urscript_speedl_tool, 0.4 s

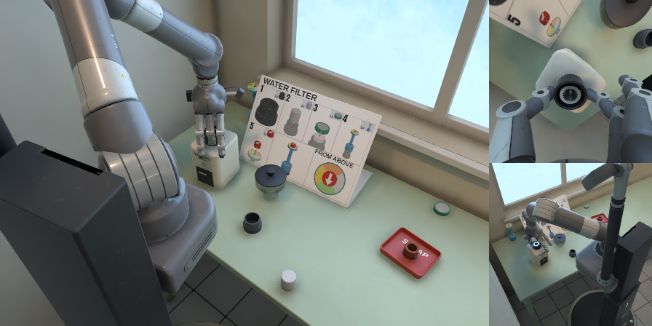R -128 810 1031, 0 100 0, 0 0 -100, 51, tips 0 -39 175, 30 95 176, 0 36 178, -30 95 176. Base. Camera 993, -2 68 74, 100 4 0

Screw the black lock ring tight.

speedl(in_tool([-0.001, 0.000, 0.001, -0.01, 0.00, 1.42]), a=5)
rq_move(194)
set_thumb([0.000, 0.000, 0.000])
set_index([0.000, 0.000, 0.000])
set_middle([0.000, 0.000, 0.000])
set_ring([0.000, 0.000, 0.000])
set_base([0.000, 0.000, 0.000])
